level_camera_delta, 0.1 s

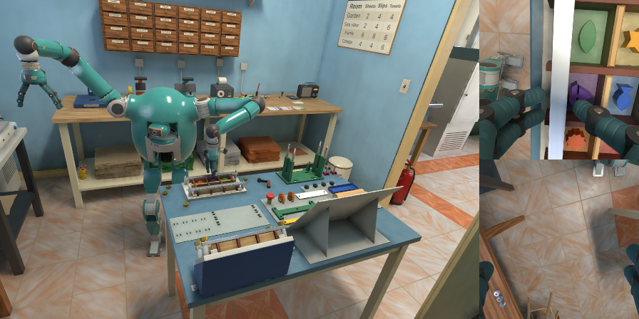R -817 397 1154, 0 100 0, 99 0 17, 126, tips 0 -75 146, 12 74 147, -12 74 147. L -82 732 1273, 1 100 2, 38 2 -93, 27, tips 0 22 145, 12 -22 146, -12 -22 146. Base. Camera 805, 4 45 89, 100 -9 0

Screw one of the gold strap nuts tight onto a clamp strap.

R500500500 L497470493499497500506t500503500i500497500m500497500 B500500500
